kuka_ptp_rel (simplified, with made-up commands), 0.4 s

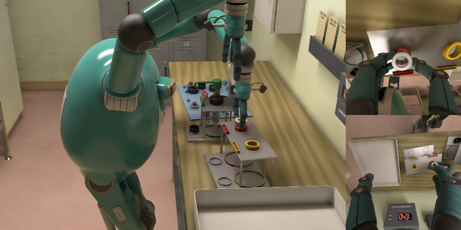R joints 4 139 33 86 139 -108 -67, 342 -352 450, 0 0 -100, 0 100 0, 126, tips 0 -75 146, 12 74 147, -12 74 147. L joints 127 17 -96 76 -59 70 -14, 419 -146 174, 0 -8 -100, -2 -100 8, 28, tips 0 23 145, 12 -23 147, -12 -21 146. Torso joints 471. Base. Camera 128 -1537 868, 3 90 -43, 100 -4 0

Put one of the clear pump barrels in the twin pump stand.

L: GRIP(37.8)
L: SET_thumb({thumb_x 0.0, thumb_y 9.3, thumb_z 0.9})
L: SET_index({index_x 0.0, index_y -8.6, index_z 0.5})
L: SET_middle({middle_x 0.0, middle_y -8.9, middle_z 0.7})
